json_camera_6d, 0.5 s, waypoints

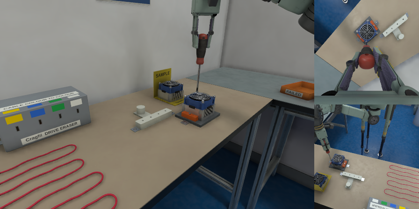R 161 -224 665, -1 92 40, -100 1 -6, 33. Base. Camera 1128, 1 -92 -40
{"arm": {"position": [0.161, -0.224, 0.665], "rotation": [0.057, 0.397, -0.916, -0.998, 0.015, -0.056], "gripper": 0.033}, "base": [0.000, 0.000, 0.000]}

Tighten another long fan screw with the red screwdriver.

{"arm": {"position": [0.161, -0.223, 0.668], "rotation": [-0.916, 0.157, -0.370, -0.402, -0.366, 0.839], "gripper": 0.023}, "base": [0.000, 0.000, 0.000]}
